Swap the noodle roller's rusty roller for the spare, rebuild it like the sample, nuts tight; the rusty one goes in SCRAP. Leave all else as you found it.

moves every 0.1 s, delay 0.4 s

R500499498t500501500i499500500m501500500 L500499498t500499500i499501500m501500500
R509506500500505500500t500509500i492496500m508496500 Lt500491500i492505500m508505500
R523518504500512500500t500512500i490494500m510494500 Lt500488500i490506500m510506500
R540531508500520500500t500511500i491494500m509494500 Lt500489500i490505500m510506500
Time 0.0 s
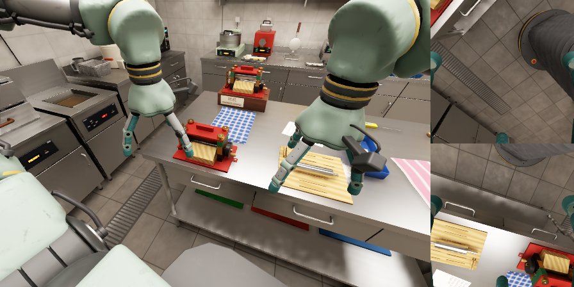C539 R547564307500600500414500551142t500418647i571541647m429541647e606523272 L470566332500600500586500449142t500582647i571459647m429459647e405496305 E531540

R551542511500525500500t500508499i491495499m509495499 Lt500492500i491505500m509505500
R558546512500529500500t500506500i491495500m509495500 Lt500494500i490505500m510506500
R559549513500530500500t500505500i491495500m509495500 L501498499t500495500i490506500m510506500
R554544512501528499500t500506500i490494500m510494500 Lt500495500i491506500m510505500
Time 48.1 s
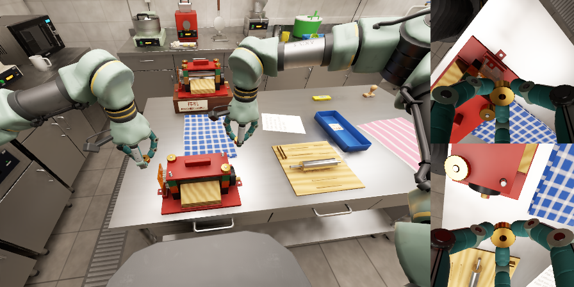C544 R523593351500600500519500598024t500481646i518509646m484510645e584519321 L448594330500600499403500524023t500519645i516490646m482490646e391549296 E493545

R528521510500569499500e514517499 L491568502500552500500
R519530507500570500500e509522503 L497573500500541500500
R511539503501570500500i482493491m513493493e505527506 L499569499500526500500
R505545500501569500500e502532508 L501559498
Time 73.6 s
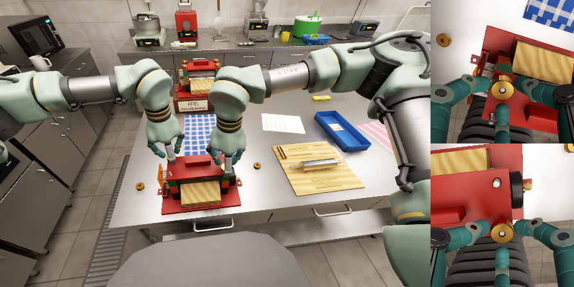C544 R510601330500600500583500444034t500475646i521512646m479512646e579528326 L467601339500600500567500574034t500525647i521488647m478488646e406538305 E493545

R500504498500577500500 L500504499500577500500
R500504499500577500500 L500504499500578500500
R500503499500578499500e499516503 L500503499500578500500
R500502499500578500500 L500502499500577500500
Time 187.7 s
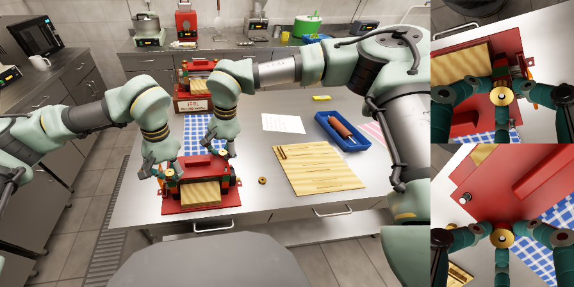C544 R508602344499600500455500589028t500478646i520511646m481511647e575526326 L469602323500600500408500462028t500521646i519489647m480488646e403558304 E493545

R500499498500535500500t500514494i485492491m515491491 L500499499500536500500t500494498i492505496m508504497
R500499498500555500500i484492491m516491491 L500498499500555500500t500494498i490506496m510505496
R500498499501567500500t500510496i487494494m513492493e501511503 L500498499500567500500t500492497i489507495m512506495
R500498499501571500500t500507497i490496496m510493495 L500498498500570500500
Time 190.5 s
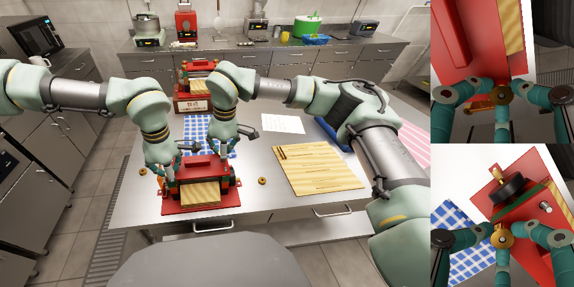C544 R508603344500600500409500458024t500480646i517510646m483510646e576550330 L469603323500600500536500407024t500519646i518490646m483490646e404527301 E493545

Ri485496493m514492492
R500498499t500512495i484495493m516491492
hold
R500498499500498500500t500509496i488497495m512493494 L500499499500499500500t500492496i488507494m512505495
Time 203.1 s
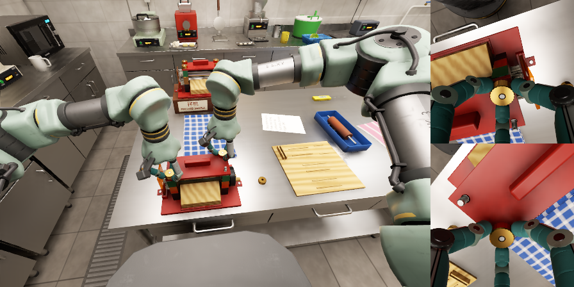C544 R508603344499600500459500591028t500477647i518510647m480511647e574526326 L469603323500600500406500465025t500520646i517490646m481490646e402553304 E493545

R500498499501571500500 L500498499500571500500
R500498499500571500500 L500498499500571500500
R500499499500572500500i489495495m512493494 L500498499500572500500
R500499499500572500500i490495495m511493495 L501498499500572500500
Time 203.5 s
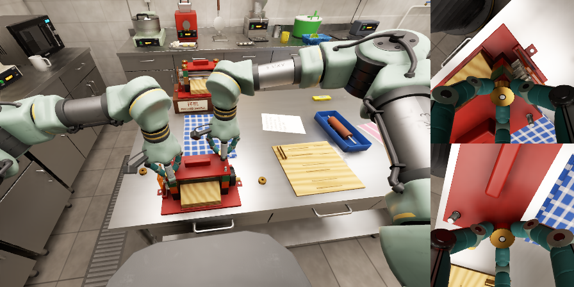C544 R508603344500600500508500600024t500480647i517510646m482511646e575528327 L469603323500600499401500515023t500519645i516491646m482490646e402550304 E493545

R500498499501572500500 L501498499500572499500
R500498499501572500500t500510495i488494494m512492493 L501498499500571499500
R500498499501572500500t500510496i489495495m512492494 L500498498500571499500
R501499499500572500500t500511496i488493494m514491493 L501498498500571500500
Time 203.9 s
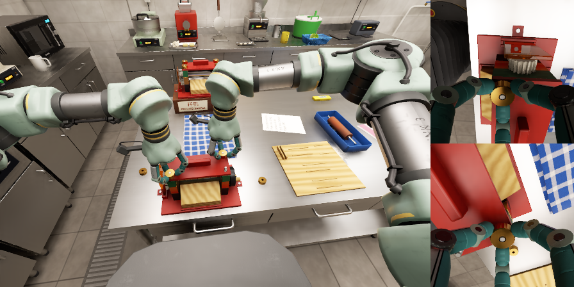C544 R508603344500600500578500562024t500480646i517510646m482511646e576531327 L469603324499600499443500582023t500519645i516491646m482490646e402543303 E493545

R501498499500571500500t500509496i489494495m512492494 L501498498500572500500
R501498499500571500500i490495495m511493494 L500498498500572500500
R500498499500572500500t500510495i488494494m513492493 L500498498500572500500
R500499498500572500500t500509496i490495495m511493494 L500498498500572500500
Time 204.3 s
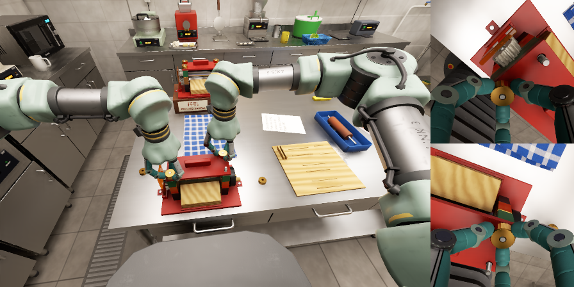C544 R508603344500600500599500485024t500481646i517510646m482511646e576534328 L469603324500600500521500598023t500519646i517491646m482490646e402538303 E493545

R500499498500572500500m511493495 L500498498500572500500
R500498498500571500500i489494494m512492494 L500498498500571500500
R500498498500571499500t500510495i487493493m513491493 L500498498500571500500
R500499498500572499500t500508497i489495495m511493495e499518502 L499498498500571500500
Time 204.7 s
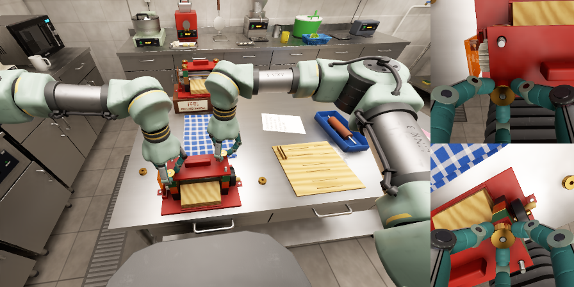C544 R508603344500600500557500418024t500481646i517510646m483511646e576538328 L469603324500600500586500551023t500520646i517491646m482491646e403533302 E493545

R500498498500572499500 L499498498500572500500
R500499498500572500500 L499498498500572500500
R500498498500571500500 L499498498500572500500
R500499498500571500500 L499498499500572500500
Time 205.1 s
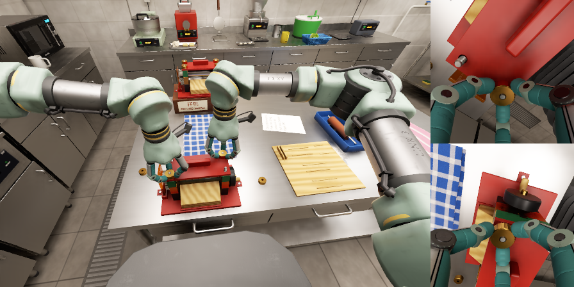C544 R508603344500600499479499402024t500480646i517510646m483511646e577543329 L469603324500600500596500472023t500520646i517491646m482491646e404529301 E493545

R499499498500571500500 L499498499500571500500
R499499498500568500500 L499498499500568500500t500488495i485507492m514508493
R499499498500549500500 L499498499500549500500
R499498499500527500500t500510495i488495494m513492493
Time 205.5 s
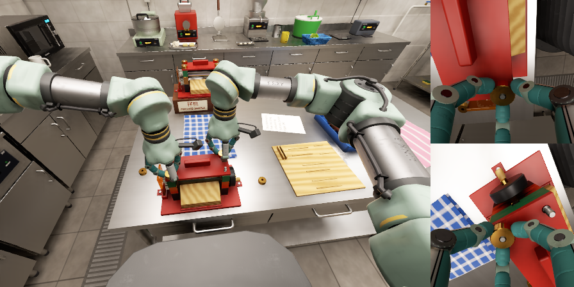C544 R508603344500600499414499449024t500480646i517510646m483511646e577548329 L469603323500600500545500411023t500520646i517491646m482490646e405526301 E493545

Rt500509496i490496495m511493494
Rt501510496i488495495m513492494
Rt501512495i486494494m514491493
Rt501513494i485493492m516491491
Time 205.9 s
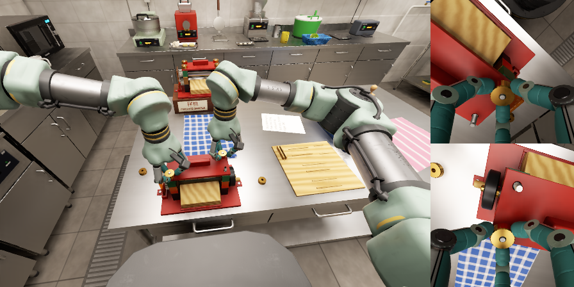C544 R508603344499600499401499517024t500480646i517510646m482511646e576554330 L469603323500600500476500403023t500519646i517491646m482491646e406523301 E493545

R499498499500496500500t500507497i492496496m508495496 L499498500500496500500t500494498i493504497m508504497
R499498499500490500500t500499500i501500500m500501500 L499498500500490500500t500500499i499500500m501500500
R499497499500475500500t500498500i501501500m499501500 L499497500500474500500t500501500i501499500m499499500
R500495499500454500500t500497500i503501500m498502500 L499495499501453500500t500502500i502498500m497499500
R500494498500437500500i502501500m498502500 L499494499501436500500t500502500
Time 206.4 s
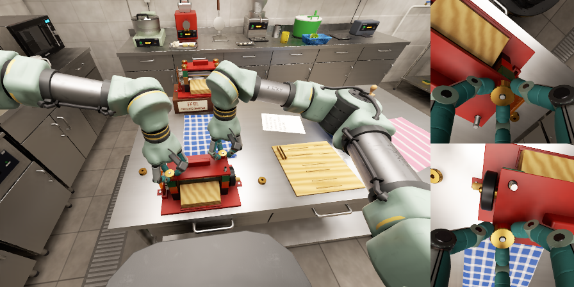C544 R508603344499600499402499521024t500480646i517510646m483510646e576555330 L469603323500600500473500404023t500519646i517491646m482491646e406523301 E493545

R501493498500428500500e501481499 L499493499500427500500
R500493498500425500500e500481499 L500494499500425500500m500500499
R500494499500424500500e499482499 L500494499500424500500
R500495499500423500500t500499500 L500495499500424500500
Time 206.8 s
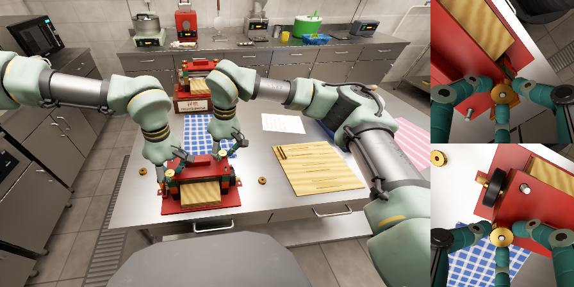C544 R508603344500600499401499488029t500477647i519511646m481512646e576552330 L469603324500600500506500400029t500522646i520490646m480489646e406524301 E493545

R500497499500423500500i501500500 L500497498500423500500i501499500m500499501
R500499498500423500500m499500500 L500499498500423500500t500501500m499499501
R500498499500424500500t500499500 L501499498500424501500i502499500m499499501
R501499499500424500500i501501500 L501499499500424500500
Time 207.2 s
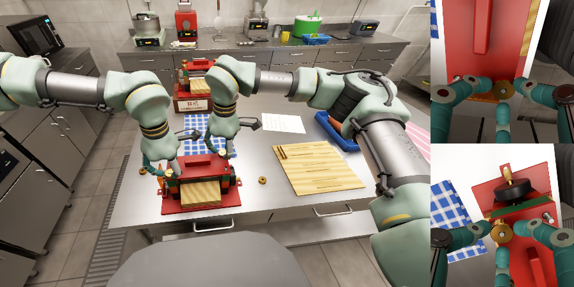C544 R508600344500600499444499417031t500477646i520512646m479513647e577545329 L469601324500600500579500439030t500523646i520489646m479489645e404525300 E493545

R501498499500424500500 L501499499500424500500t500501500
R501499499500424500500 L500499499500423500500m500499500
R500498499500424501500 L500499499500423500500
R500499499500424500500 L500499499500423500500
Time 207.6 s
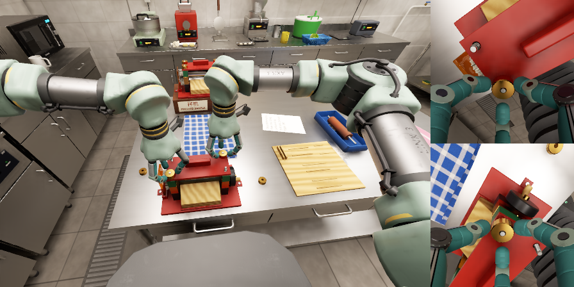C544 R508601344501600500528499404033t500475647i521512646m479513647e576539329 L469601324500600500598500522032t500524646i521488646m479488646e404529301 E493545

R500499498500423500500 L500499499500424500500
R500499498500423500500 L500499498500424500500
R501501499500423500500 L500501499500424501500
R501502499499424500500 L500503498500424501500
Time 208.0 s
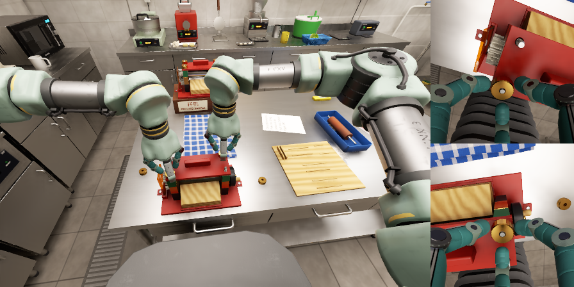C544 R508601344500600500592500460034t500475647i522513646m478513647e576534328 L469601324500600500546500589033t500525646i522488646m479488646e403533302 E493545

R500504499500424500500 L501504499500424500500
R500504499500424500500 L501504499500423500500
R500503499500424500500 L500503499500423500500
R500501499500423500500 L500502499500423500500
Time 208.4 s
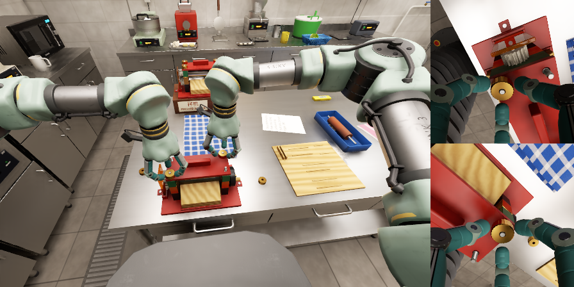C544 R508601344500600501589500545034t500475647i522513646m478513647e576530327 L469601324500600500461500592033t500525646i522488646m479488646e402538303 E493545

R500500498500423500500 L500501498500424500500
R500500499500436500500 L500500498500437500500
R501499498500460500500 L500499498500460500500
hold
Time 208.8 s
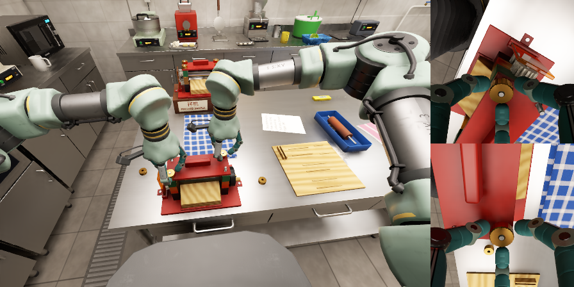C544 R508603344500600500523500597034t500475647i522513646m478513647e575528327 L469603324500600500404500529033t500525646i522488646m479488646e402545303 E493545

L501499499
hold
R500499499
hold
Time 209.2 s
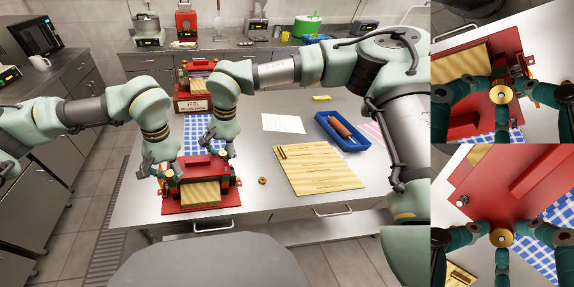C544 R508603344499600500458499591034t500475647i522513646m478513647e575526326 L469603324500600500407500464033t500525646i522488646m479488646e402551304 E493545

hold
R500499499500501500500t500505500i497498500m504497500 L500498499500501500500t500496500i496502500m504502500
hold
R500499499500502500500t500505500m504498500 L500498499500502500500m504502500
R500498499500503500500t500499500i497498501m504498500 L500499499500503500500i496502500m503502500
R500499499500503500500i497498501m501500500 L500499499500503500500t500495498i493504497m507504497
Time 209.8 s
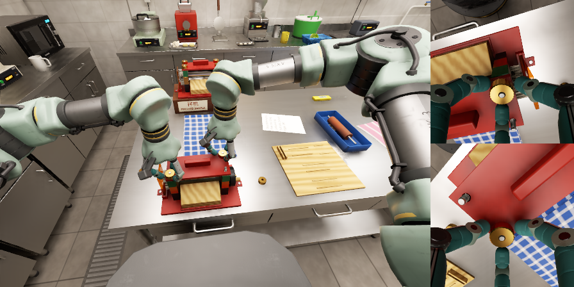C544 R508603344499600500456499590034t500475647i522513646m478513647e575526326 L469603324500600500407500462033t500525646i522488646m479488646e402552304 E493545

R500499499500506500500t500505498i497498499m505497498 L500499499500506500500t500489495i486508492m514508492
R500499499500524500500t500512496i489494494m512493494 L500499499500524500500t500484493i481511488m520511488
R500499498500546500500t500514495i487493492m515491492 L500499499500546500500t500486493m519510489
R500499499500563500500 L500498499500563500500
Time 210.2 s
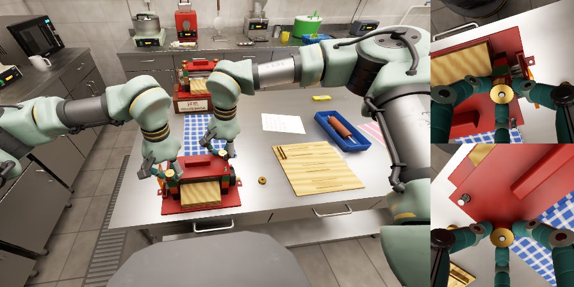C544 R508603344499600500458500591027t500478647i519511646m482511647e574526326 L469603324500600500407500464027t500522646i519489647m482489647e402551304 E493545

R500498499501569500500i487494493 L500498499500569500500t500487494
R500498499500571500500e501512503 L500498499500571500500i483512490
R500498499501572500500 L500498499500571500500
R500498499500572500500 L500498498500572500500t500492497i489509494m513505494
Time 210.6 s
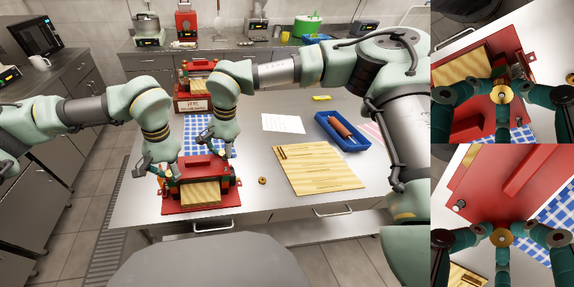C544 R508603344500600500479500598024t500480646i518509646m483511647e575527326 L469603324500600499401500486023t500520645i517490646m483491646e402550304 E493545

R500498499501572500500 L500498498500572500500m514505494
R500498499500572500500t500512495i486495493m515490492 L499499498500572499500
R500498499501572500500t500511495m514490492 L499499499500571499500t500490495i487510492m516506492
R500498499500571500500i487496494 L499499499500571500500t500488494i485511491m518507491
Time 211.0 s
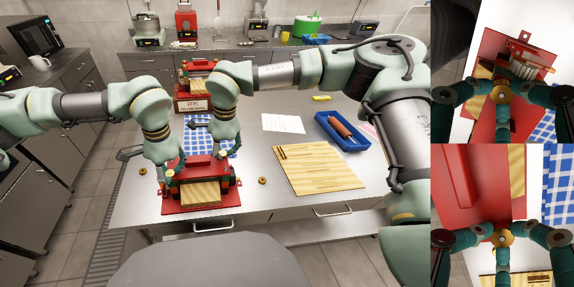C544 R508603344500600500556500583024t500480646i518509646m483511646e575530327 L469603324500600499421500561023t500519645i517489646m483491646e402543303 E493545

R500498499501571500500 L499499499500571500500t500486493i483512489m520508489
R500498499500571500500 L499499499500572500500t500487494i483513490
R500499499500572500500 L499498499500572500500
R500498499500572500500t500512495i486495493 L499498499500572500500
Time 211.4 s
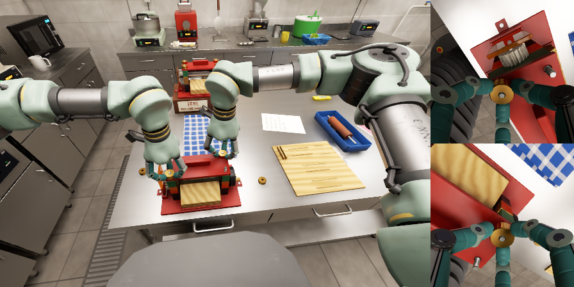C544 R508603344500600500599500516024t500480646i517509646m483511646e576533328 L469603324500600500491500600024t500520646i517490646m483491646e402538303 E493545

R500499498500572499500t500511495i487495494e499517503 L499498499501571500500
R500498498500572499500 L499499499500571499500
R500499498500572499500t500512495i486495493m515489491 L499499499500572499500
R500498498500571500500t500513494i483494492m517488490 L499499499500572500500i484512490m520506490
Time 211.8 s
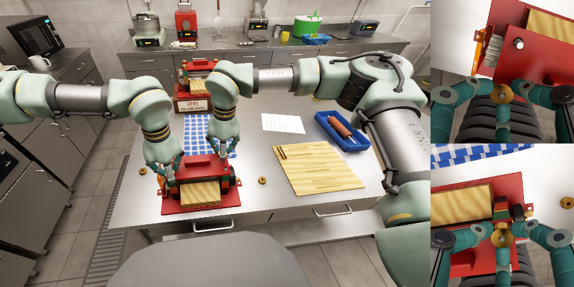C544 R508603344500600500579500439024t500480646i517510646m483511646e576537328 L469603324500600500567500575023t500520645i517490646m483491646e403533302 E493545

R500499498500571500500t500515493i482493491m519487489 L500498499501572500500
R500498499500571500500t500511495i486496494m514490492 L500498500501571500500
R499498499500572500500 L500499500500571500500
R499498499500572500500 L500499500500572500500
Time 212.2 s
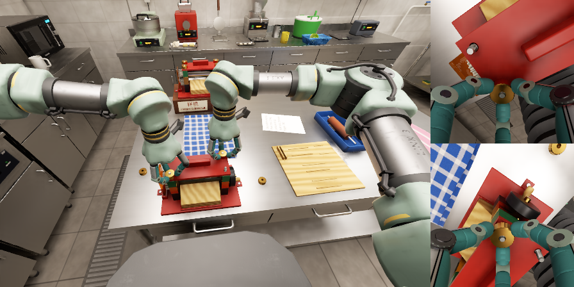C544 R508603344500600499509499400024t500480646i517510646m483511646e576542329 L469603324500600500600500502023t500520645i517490646m483491646e404530301 E493545

R499499498500572500500 L500498500500572500500
R499499499500571500500t500513494i484495492m516489491 L500498499500572500500
R499499499500568499500t500514493i482494491m517488489 L500499499500568500500
R499499499500549499500t500516493i480494490m519486488 L500499499500549500500
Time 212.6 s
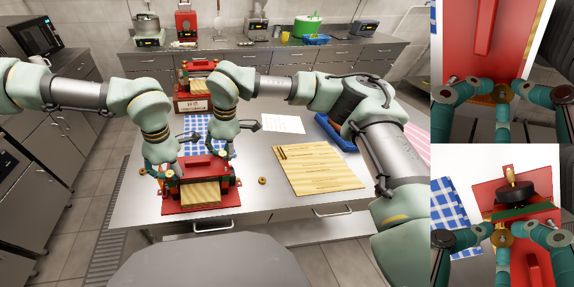C544 R508603344500600499433499425024t500480646i517510646m484511646e577547329 L469603324500600500570500429023t500520645i517491646m483491645e405526301 E493545

L500498499500527500500i484514490m521504490
Ri478496490m517485489 Li485516490m522502490
R500498499i478497490 Li486517489m522501490
R500499499500499500500 L500499499500499500500
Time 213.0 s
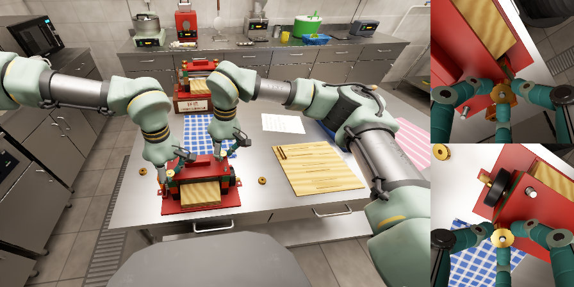C544 R508603344499600499400499497023t500481646i518509646m484511646e576553330 L469603324500600500496500400023t500520645i517489646m483492645e406523301 E493545

Ri477498489m516483488 Li486518489m523500490
hold
hold
Ri477499490m516483489 Li486518489m523499490
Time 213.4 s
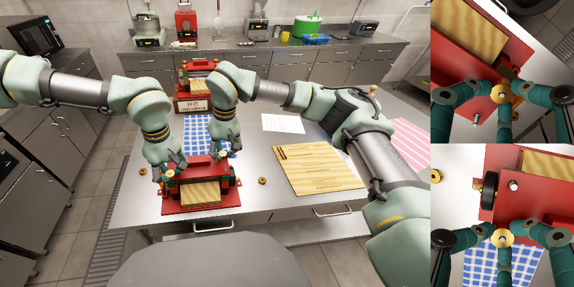C544 R508603344500600499402500520023t500481646i518508646m485512646e576554330 L469603324500600500473500404023t500520645i516488646m482494645e406523300 E493545

hold
hold
R500499499500502500500t500512494i482497492m514488491 L500499498500502500500t500489495i487513491m518501492
Rt500505498i493500498m505494497 Lt500496499i495506498m507500498
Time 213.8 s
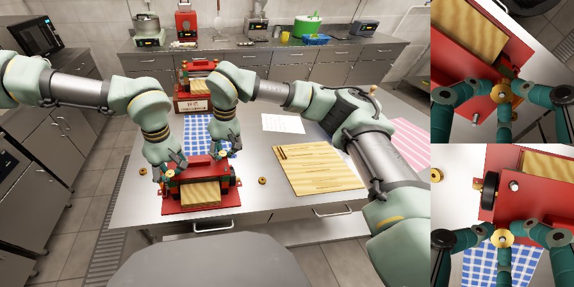C544 R508604344500600499402500519023t500481646i518508646m485512646e576554330 L469604324500600500475500403023t500520645i516489646m483493645e406523301 E493545

Rt500499500i501500500m499500500 Lt500501500i501500500m499500500
R500496499t500498500i502501500m498501500 L500496499t500502500i502500500m498499500
R500484499t500497500i502502500m497501500 L500484499t500503500i503499500m498498500
R502471499500499500500t500496500i503503500m497501500 L499471500500499500500t500504500i503499500m498498500
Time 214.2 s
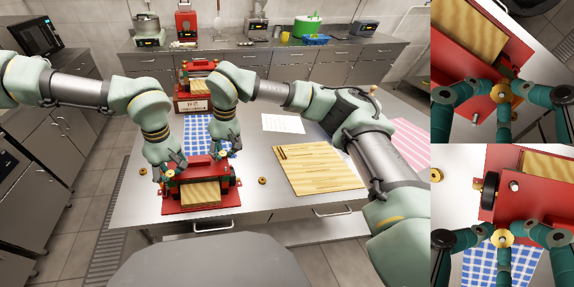C544 R508604344500600499402500519023t500481646i518508646m485512646e576554330 L469604324500600500475500403023t500520645i517489646m483493645e406523301 E493545

R508468498500490500500t500495500i504504500m495501500 L495468503500490500500t500503500m498498500
R518475496500479500500i502503500 L489475506501478500500t500502500i502499500m497497500
R531487496500462500500m496500500 L480486512500460500500t500502500i502500500m497496500
R541494496500448500500i500501500 L473494518500447500500t500502501m498496501
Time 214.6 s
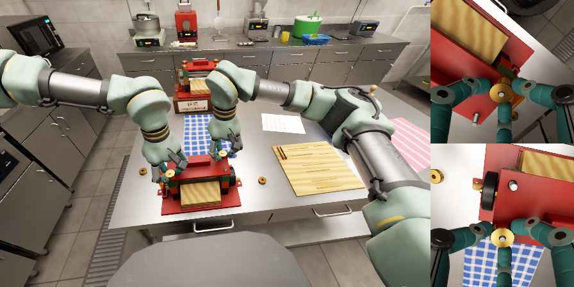C544 R508603344500600499402500521028t500478646i521509646m483514646e576554330 L469603324500600499474500404028t500522646i519487646m481492646e406522300 E493545

R549497496500438500500m499499500 L468498523500437500500
R553499495500433500500i500501500 L466499524500433500500
R554499495499431501500 L465499524500431501500i501500500
R553500494499430500500 L465499523500431501500
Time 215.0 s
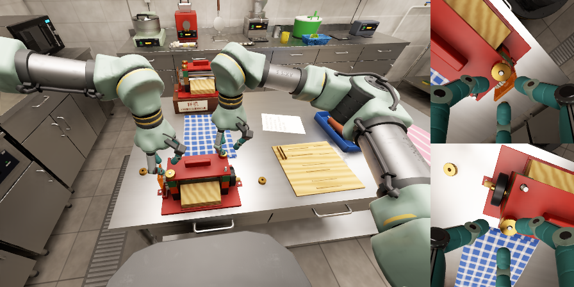C544 R513594344500600499400500501037t500474646i523512646m478514646e580546329 L466594326500600500494500400034t500525646i522486646m478489646e404518297 E493545

R548505495500430500500 L465499523500431501500
R541512495500430500500 L465499524500431500500
R530524497500430500500 L465499524500431500500
R520533498500431500500 L465500524500431500500
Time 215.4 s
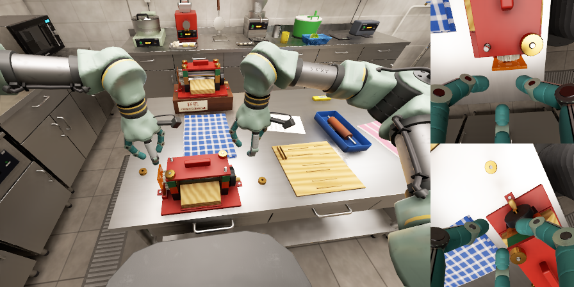C544 R530594343500600500425500434037t500474646i523513646m477514646e596541322 L455594334501600500563499422037t500527647i523487646m477487647e398520294 E493545

R510538498500437500500 L467502522500431501500
R505540498500446501500 L470506520500431501500
R501546498500464500500 L476512515500431501500
R500552499500481500500 L482520511500431501500
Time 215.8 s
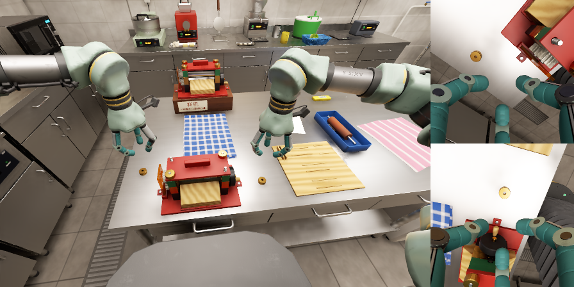C544 R544597342500600500495500400038t500474646i523513646m477514646e609539315 L443594342501600500600499491038t500527647i523486646m477487647e393524292 E493545

R500554499 L489528506500431501500
R500549499 L494534503500433501500e499524506
R500533499 L498534500501441500500
L500533499501453500500
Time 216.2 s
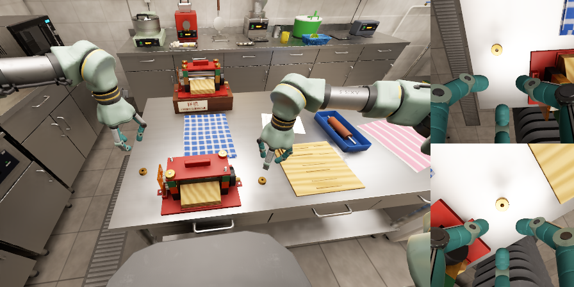C544 R547611342500600500557500418038t500473646i523513646m477514646e611544314 L432596349500600499576500565038t500527647i523486646m477487647e392527292 E493545

R500504498 L501538498501470500500
L500546498500485500500
L500551498
L500548499
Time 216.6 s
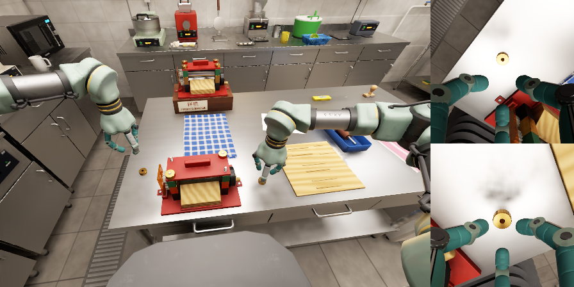C544 R547628342500600499561499421038t500473646i523513646m477514646e610553315 L429606351500600499510501599038t500527647i523486646m477487647e390535293 E493545

L500533499
hold
L500504499
hold
